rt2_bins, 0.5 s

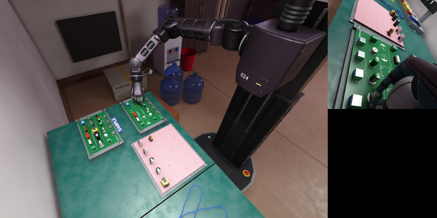R 426 -375 24, -1 1 -100, 49 87 0, 6, tips 13 26 105, 14 51 106, 5 38 53, -8 36 47, -18 35 43. Base. Camera 682 225 640, -39 -57 -73, -83 56 1

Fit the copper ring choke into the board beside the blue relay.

0 131 139 152 128 128 109 224 128 128 128 127 130 128 128 127 133 128 126 132 128 127 132 128 128 128
